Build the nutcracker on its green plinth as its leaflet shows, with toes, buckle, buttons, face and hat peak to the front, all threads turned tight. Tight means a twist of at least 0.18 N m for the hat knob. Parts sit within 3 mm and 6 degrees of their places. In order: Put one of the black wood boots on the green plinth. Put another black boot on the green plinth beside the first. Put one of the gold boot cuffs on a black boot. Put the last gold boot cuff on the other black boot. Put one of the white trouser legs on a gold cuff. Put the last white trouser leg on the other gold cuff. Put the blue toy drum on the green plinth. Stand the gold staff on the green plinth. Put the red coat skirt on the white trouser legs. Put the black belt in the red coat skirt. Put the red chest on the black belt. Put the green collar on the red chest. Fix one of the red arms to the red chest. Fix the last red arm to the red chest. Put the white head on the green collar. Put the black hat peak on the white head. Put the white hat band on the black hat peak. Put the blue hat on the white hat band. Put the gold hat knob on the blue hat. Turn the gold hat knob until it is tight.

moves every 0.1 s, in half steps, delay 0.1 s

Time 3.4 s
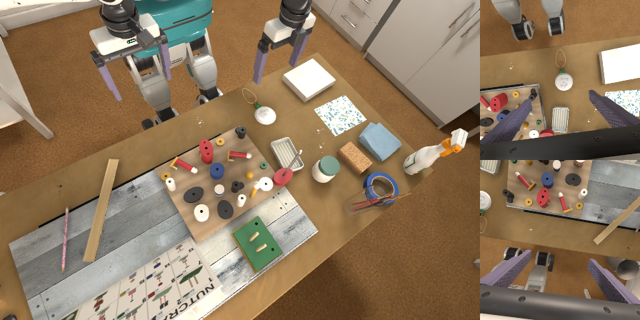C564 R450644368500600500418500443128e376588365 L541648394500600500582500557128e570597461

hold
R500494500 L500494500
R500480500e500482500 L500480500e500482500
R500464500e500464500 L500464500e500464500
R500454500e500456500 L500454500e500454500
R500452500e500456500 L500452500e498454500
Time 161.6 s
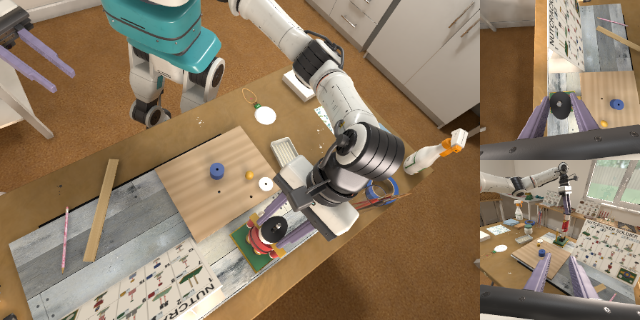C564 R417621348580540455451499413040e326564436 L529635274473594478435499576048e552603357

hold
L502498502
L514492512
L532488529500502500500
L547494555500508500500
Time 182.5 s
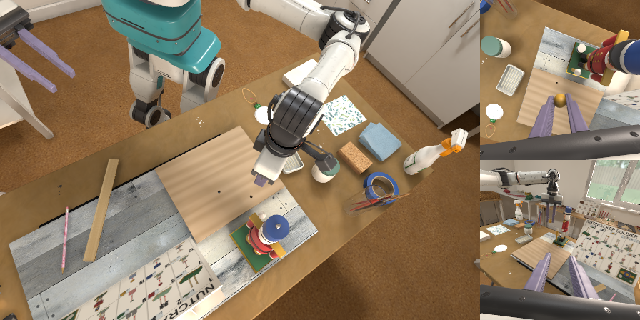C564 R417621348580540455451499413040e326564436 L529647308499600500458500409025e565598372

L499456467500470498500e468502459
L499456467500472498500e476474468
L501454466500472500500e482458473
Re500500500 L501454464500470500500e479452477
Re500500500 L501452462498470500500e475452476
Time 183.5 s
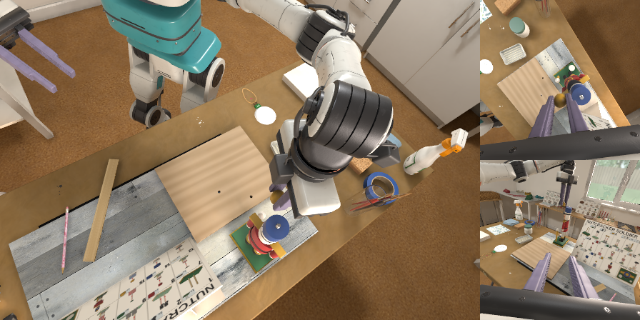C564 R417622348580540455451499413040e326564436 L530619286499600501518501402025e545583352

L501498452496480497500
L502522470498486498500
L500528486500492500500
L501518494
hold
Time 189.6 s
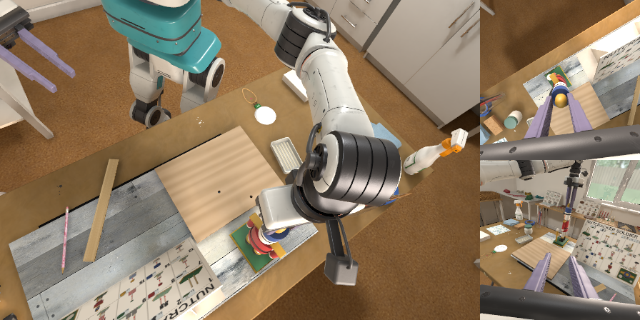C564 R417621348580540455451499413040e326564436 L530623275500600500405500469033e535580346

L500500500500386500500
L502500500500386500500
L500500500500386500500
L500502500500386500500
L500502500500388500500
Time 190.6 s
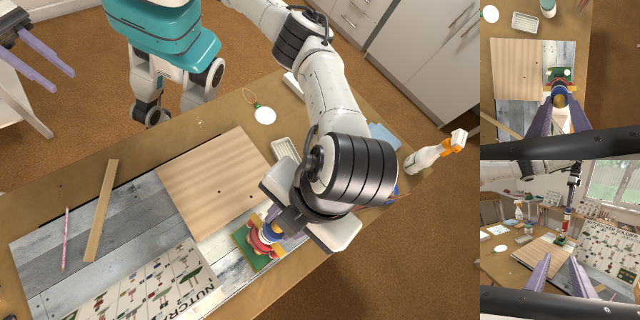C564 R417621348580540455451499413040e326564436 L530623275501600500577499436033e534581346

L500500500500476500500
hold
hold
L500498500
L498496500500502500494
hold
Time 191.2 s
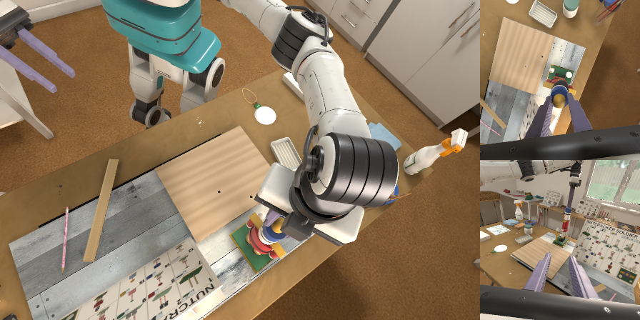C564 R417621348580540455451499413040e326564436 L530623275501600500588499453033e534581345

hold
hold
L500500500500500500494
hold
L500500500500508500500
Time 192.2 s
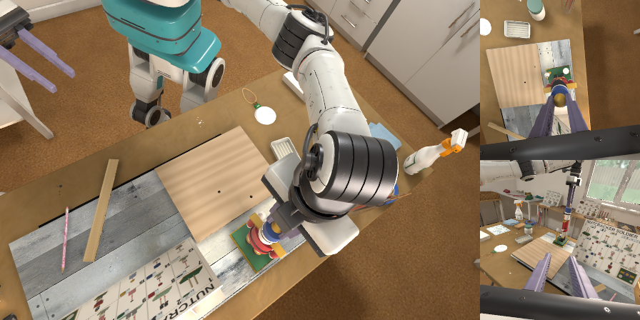C564 R417621348580540455451499413040e326564436 L530623275501600500549499413025e535580346

L500500500500614500500
L500500500500614500500
L500500500500614500500
L500500500500614500500
L500502500500614498500
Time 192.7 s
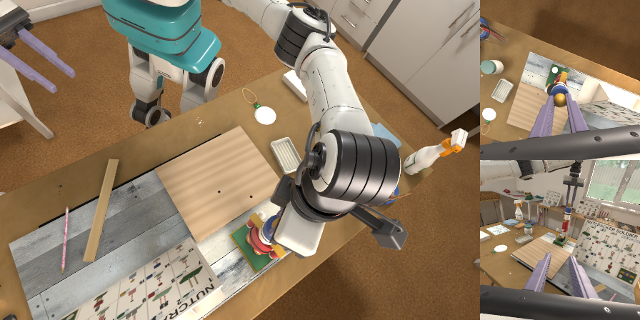C564 R417621348580540455451499413040e326564436 L530623275500600499447499415025e535580346

L500502500500616498500
L500500500500616500500
L500500500500614500500
L500500500500614500500
L500500500500614500500
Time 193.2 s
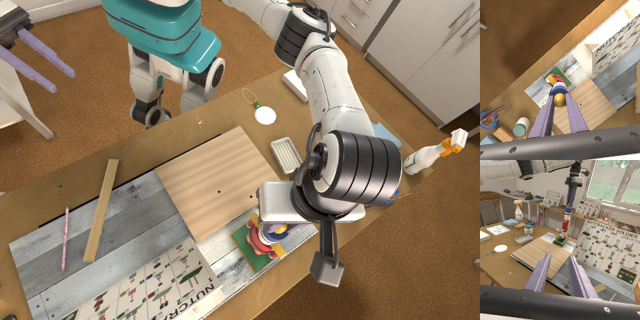C564 R417621348580540455451499413040e326564436 L530623275499600499400499507025e535580346

L500500500500614498500
L500500500500614498500
L500500500500616500500
L500500500500616500500
L502500500500614500500
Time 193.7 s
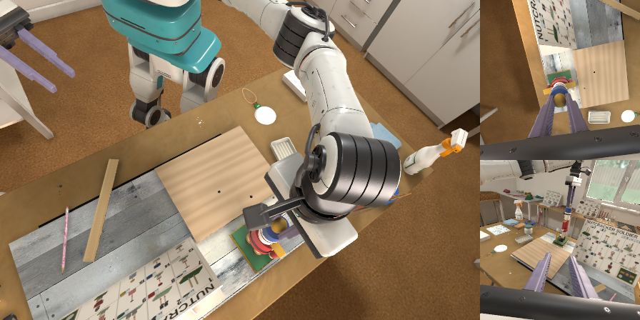C564 R417621348580540455451499413040e326564436 L530623275500600500459500591025e534580346

L500500500500614500500
L500500500500614500500
L500500500500614500500
L500500500500614500500
L500500500500616500500
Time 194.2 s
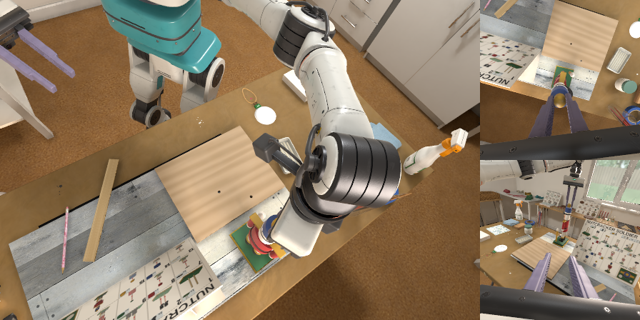C564 R417621348580540455451499413040e326564436 L530623275500600500561500580025e534579346

L500500500500608500510
L500500500500566500508
L500500500500524500500
hold
hold
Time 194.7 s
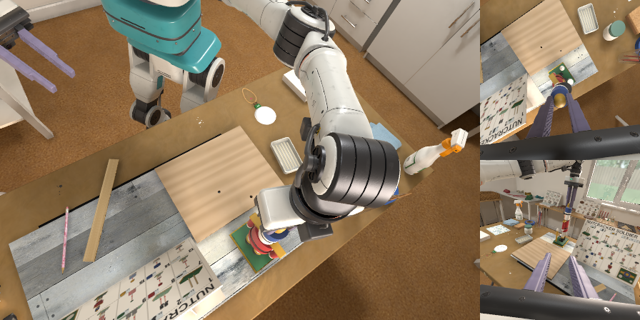C564 R417621348580540455451499413040e326564436 L530623275500600500598500518035e534579346

hold
hold
hold
L500500500500452500500
L500500500500404498500
L500502500500386498500
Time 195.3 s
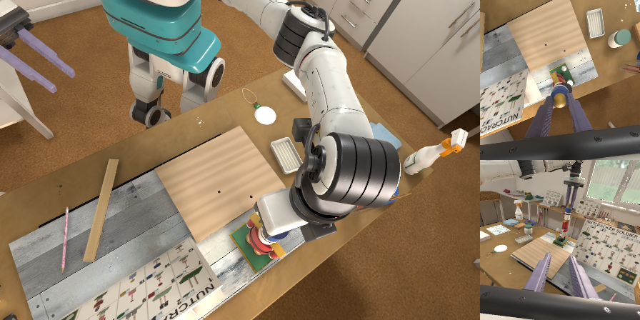C564 R417621348580540455451499413040e326564436 L530623275500600500591500542033e534579346

L500500500500386500500
L500500500500386500500
L500500500500384500500e501496504
L500500500498384500500
L500500500498386500500
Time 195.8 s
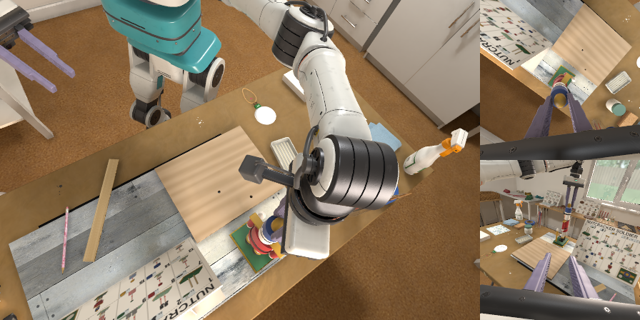C564 R417621348580540455451499413040e326564436 L530623275500600501506499600033e534579346

L500500500500386500500
L500500500500386502500
L500500500500386500500
L502500500500386500500
L498500500500386500500
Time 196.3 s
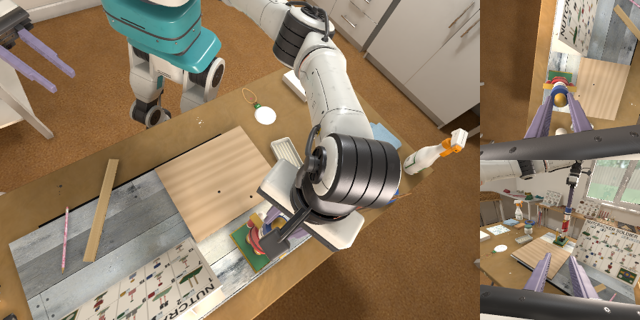C564 R417621348580540455451499413040e326564436 L530623275500600501415500553033e534579346

L500500500500384500500
L500500500500384500500
L500500500500386500500
L500500500500386500500
L500500500500386500500
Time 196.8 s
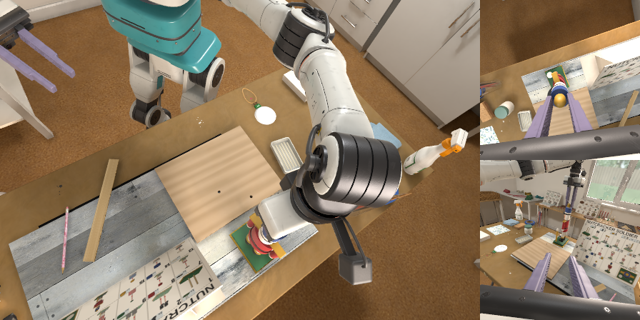C564 R417621348580540455451499413040e326564436 L530623275499600500413499450033e534580346

L500502500500386500500
L500500500500386500500
L500500500500384500500
L500500500500384500500
L500500500500386500500
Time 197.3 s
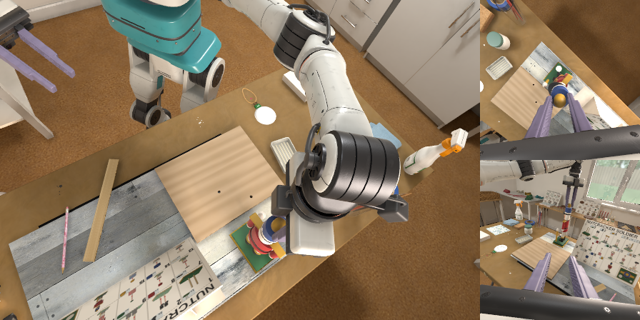C564 R417621348580540455451499413040e326564436 L530623275500600499503499400033e535581346

L500500500500386500500e498494498
L500500500502386500500
L500500500500394500500
L500500502500434500500
L502500500500476500500
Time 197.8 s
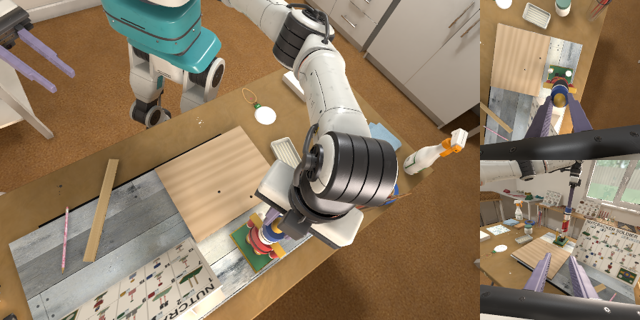C564 R417621348580540455451499413040e326564436 L530623275501600499586499449033e535581346

L500500500
hold
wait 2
L500500500500500500494
hold
hold
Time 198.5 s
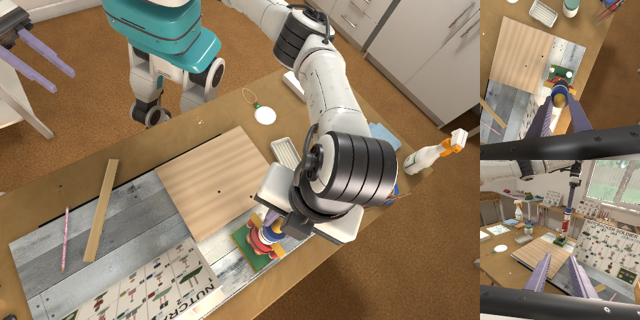C564 R417621348580540455451499413040e326564436 L530623275500600500588499453033e535581346

hold
L500500500500500500494
hold
L500500500500508500500
L500500500500548500500
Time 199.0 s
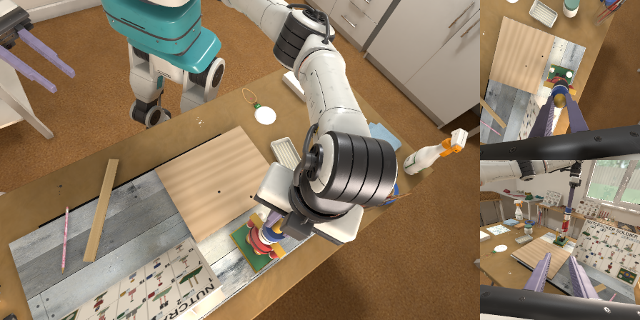C564 R417621348580540455451499413040e326564436 L530623275500600500588499453025e535581346

L500500500500590500494
L500500500500610500500
L500500500500614500500
L498500500500614500500
L498500500500614500500
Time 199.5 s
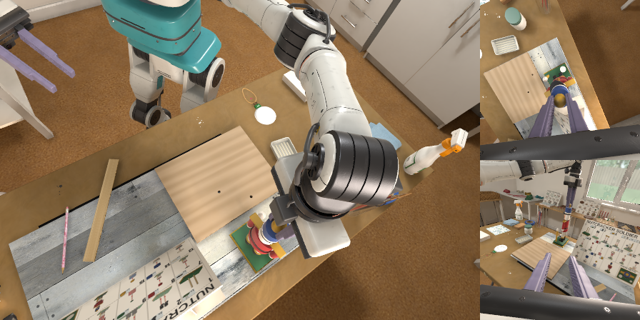C564 R417621348580540455451499413040e326564436 L530623275500600499520499402025e535581346

L500500500500616500500
L500500500500616500500
L500500500500614500500
L500500500500614500500
L500500500500614500500
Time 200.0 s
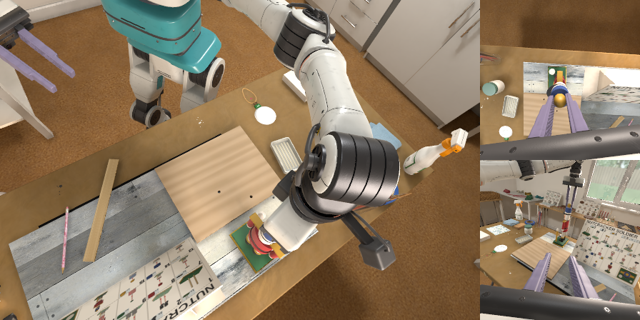C564 R417621348580540455451499413040e326564436 L530623275499600500423499436025e535580346

L500500500500614500500
L500500500500614500500
L500500500500616500500
L500500500500616500500
L500500500500614500500
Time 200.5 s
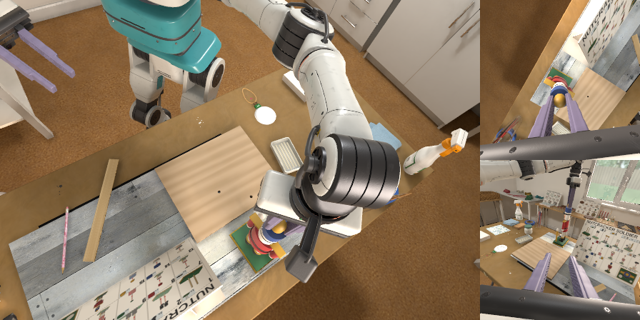C564 R417621348580540455451499413040e326564436 L530623275499600501407499538025e534580346

L500500500500614500500
L500500500500614500500
L500500500500614500500
L500500500500614500500
L500500500500616500500
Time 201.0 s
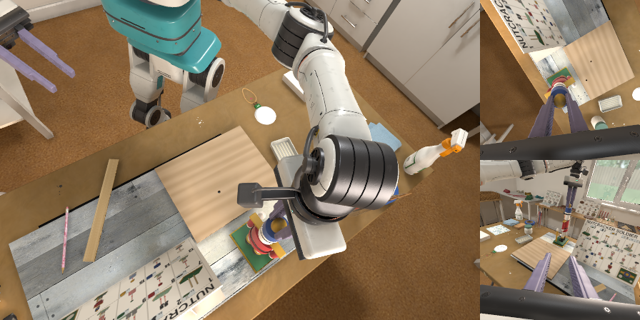C564 R417621348580540455451499413040e326564436 L530623275500600501489499599025e534580346

L500500500500616500500
L500500500500614500500
L500500500500614500500
L500500500500614500500
L500500500500606500510
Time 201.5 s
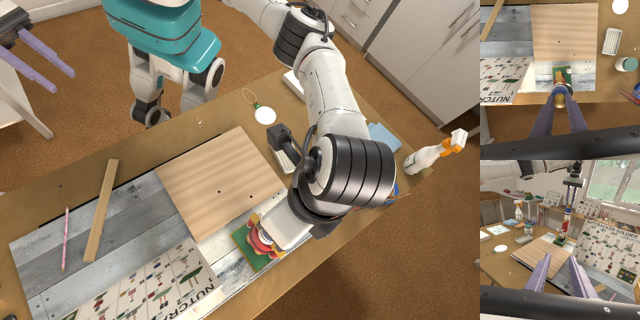C564 R417621348580540455451499413040e326564436 L530623275501600500582499557025e534580346

L500500500500568500508
hold
hold
hold
hold
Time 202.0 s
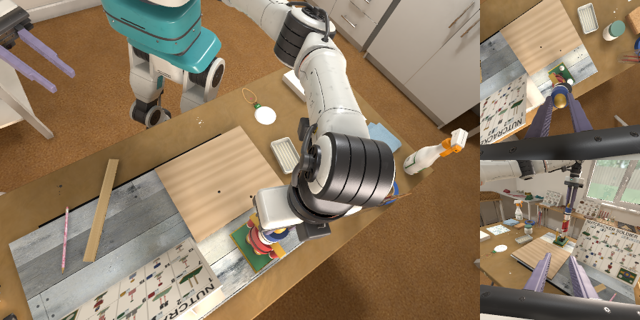C564 R417621348580540455451499413040e326564436 L530623275501600500598499520033e535580346

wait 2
L500500500500452502500
L500500500500406502500
L500500500500388502500e502494500
L500500500500386500500
L500500500500386500500
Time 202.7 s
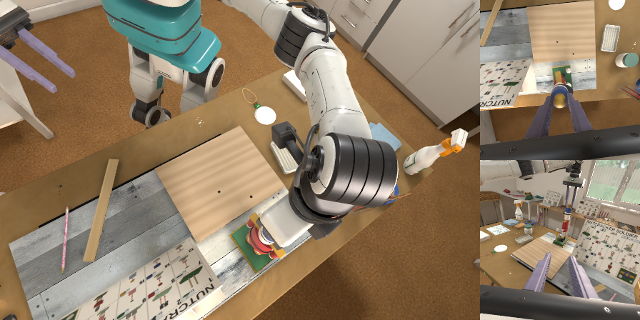C564 R417621348580540455451499413040e326564436 L530623275500600500573500569033e535579346

L500500500500386500500
L500500500500386500500
L500500500500386500500
L500500500500386500500
L500500500498386500500
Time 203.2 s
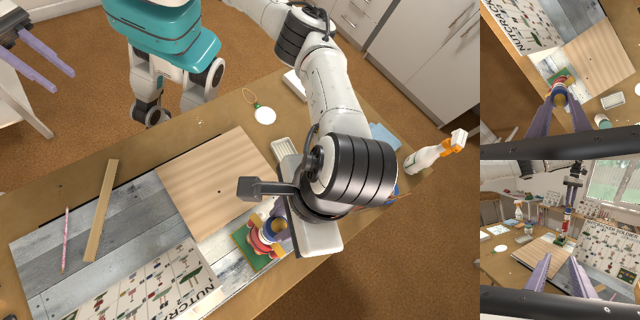C564 R417621348580540455451499413040e326564436 L530623275500600500474500597033e535580346

L500500500498386500500
L500500500500386500500
L500500500500386500500
L500500500500386500500
L502500500500386500500
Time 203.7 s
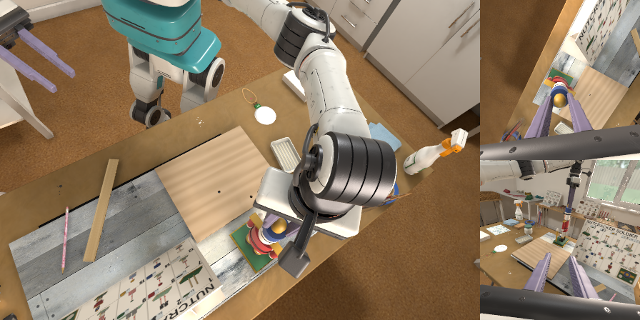C564 R417621348580540455451499413040e326564436 L530623275500600500403500524033e535580346

L500500500500386500500
L498500500500386500500
L500500500500386500500
L500500500500386500500
L500500500500386500500
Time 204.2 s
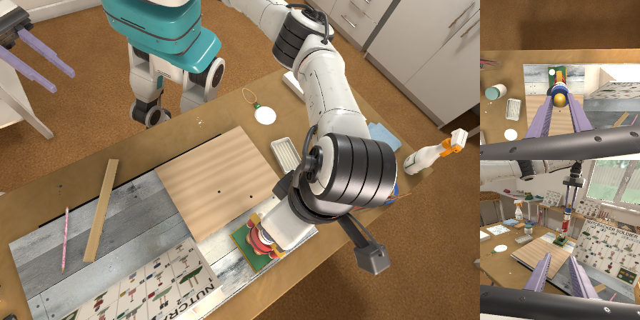C564 R417621348580540455451499413040e326564436 L530623275500600500433500426033e534581346

L500500500500386500500
L500500500500386500500e502496502
L500500500500386500500
L500500500500386500500
L500502500500386500500
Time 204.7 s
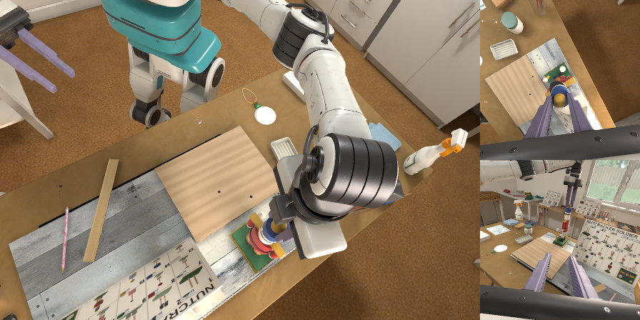C564 R417621348580540455451499413040e326564436 L530623275500600500533500406033e534580346

L500500500500394500500
L500500500500434500500
L500500502500476500500
hold
hold
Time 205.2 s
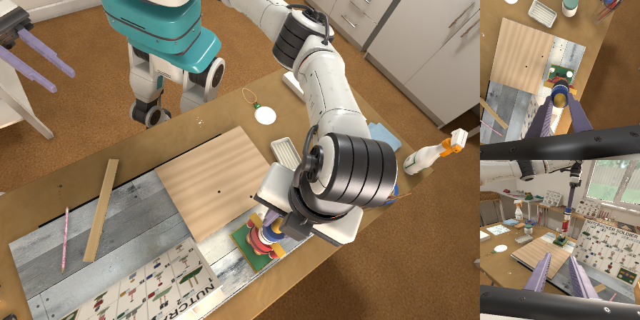C564 R417621348580540455451499413040e326564436 L530623275500600500588500452033e535581346

L502500500
L502500500500500500494
hold
hold
L500500500500500500494
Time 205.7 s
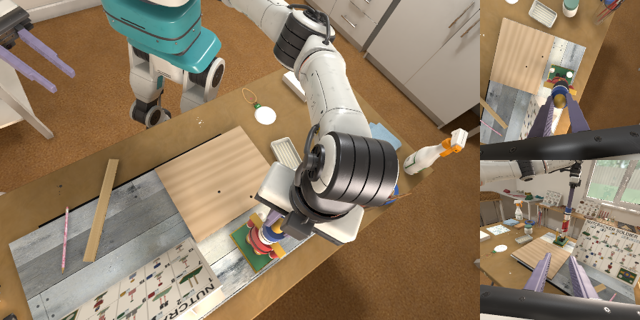C564 R417621348580540455451499413040e326564436 L530623275500600500588500452027e535581346

hold
L500500500500500500494
hold
L500500500502500500494
L500500500502508500500
L500500500500548500500
L500500500500592500500
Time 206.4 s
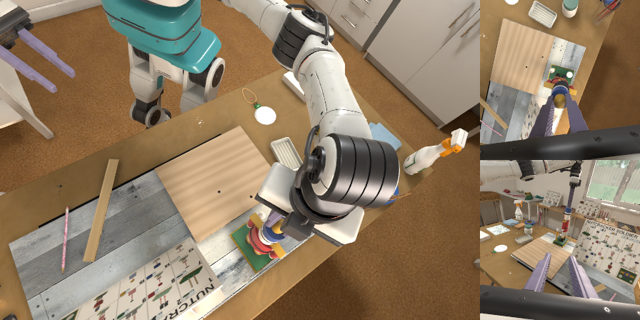C564 R417621348580540455451499413040e326564436 L530623275500600500587500450025e534581346

L500500500500610500500
L500500500500614500500
L500500500500614500500
L500500500500614500500
L500500500500616500500
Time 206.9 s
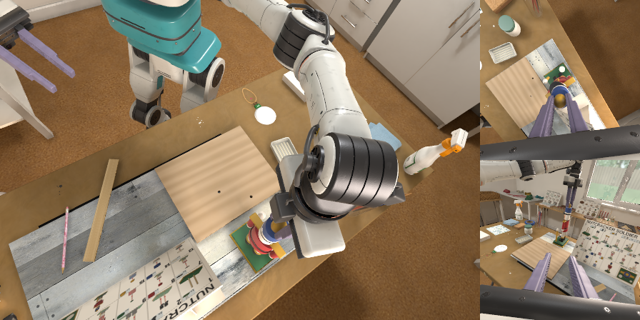C564 R417621348580540455451499413040e326564436 L530623275500600500507500400025e535581346

L500500500500616500500
L500500500500614500500
L500500500500614498500
L500500502500614498500
L500500502500614500500
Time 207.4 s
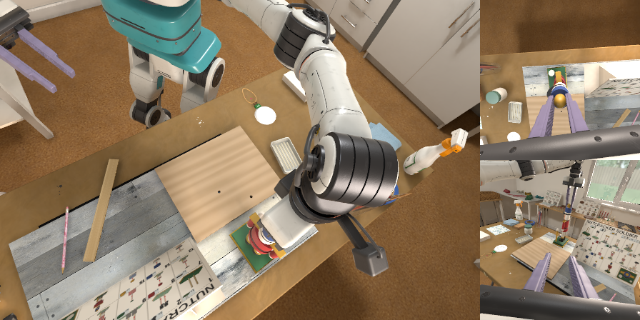C564 R417621348580540455451499413040e326564436 L530623275500600500416500446025e535581346

L502500500502614500500
L502500500502614498500
L500500500500616498500
L500500500500616498500
L502500500500614500500
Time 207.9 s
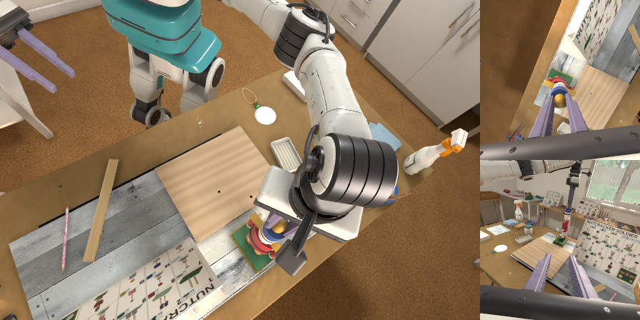C564 R417621348580540455451499413040e326564436 L530624275500600500413500549025e535580346

L500500500500614500500
L500500500500614500500
L500500500500614500500
L500500500500614500500
L500500500500616500500
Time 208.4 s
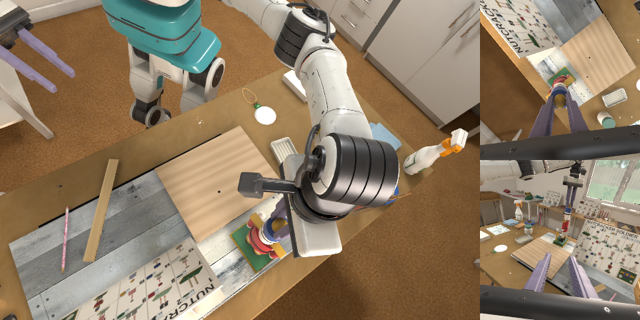C564 R417621348580540455451499413040e326564436 L530624275500600500501500600025e535580346

L500500500500616500500
L500500500500614500500
L500500500500614500500
L500500500500606500510
L500500500500566500508
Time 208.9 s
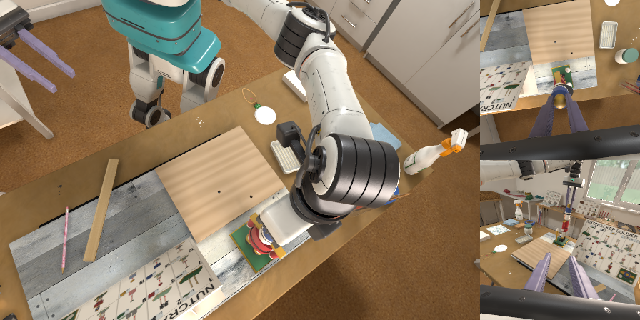C564 R417621348580540455451499413040e326564436 L530624275499600500589501546025e535580346

L500500500500524500500
hold
hold
hold
hold
hold
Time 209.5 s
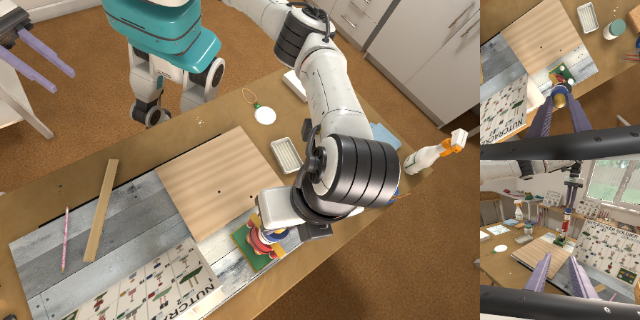C564 R417621348580540455451499413040e326564436 L530624275499600500598501518033e535580346

L500500500500452498500
L500500500500404498500e501494504
L500500500500388500500
L502500500500386500500
L500500500500386500500
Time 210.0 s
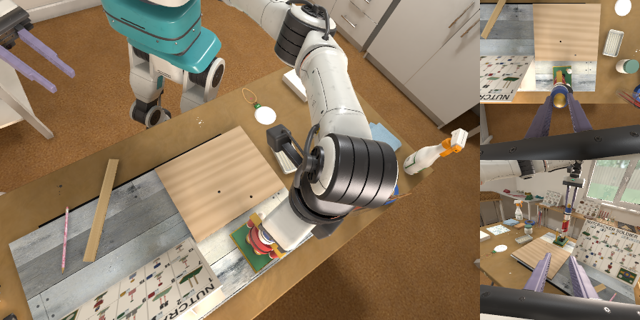C564 R417621348580540455451499413040e326564436 L530623275500600500566500575033e535579346

L500500500500386500500
L500500502500386500500
L500500500500386500500
L500500500500386500500
L500500500500386500500
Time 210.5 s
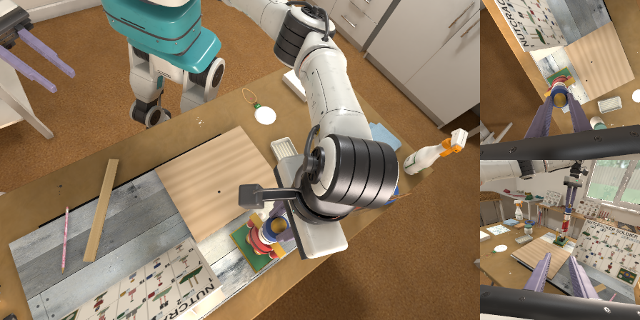C564 R417621348580540455451499413040e326564436 L530624275500600501465499594033e535579346

L500500500500386500500
L500500500500384500500
L500500500500384500500
L500500500500386500500
L500500500500386500500
